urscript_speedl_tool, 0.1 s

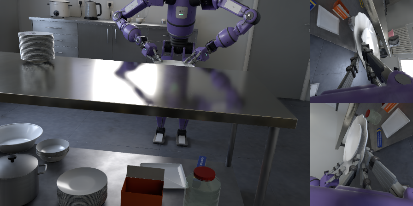R 59 386 2080, 58 45 -68, -37 89 27, 7. L 264 386 2060, -70 44 -56, -41 -89 -18, 13. Camera 989, 2 32 95, 100 -6 0

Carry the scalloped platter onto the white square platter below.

speedl(in_tool([0.053, 0.129, 0.117, 0.07, 0.02, -0.01]), a=5) # right
rq_move(255) # right
speedl(in_tool([0.044, -0.120, 0.138, 0.00, 0.00, 0.00]), a=5) # left
rq_move(255) # left
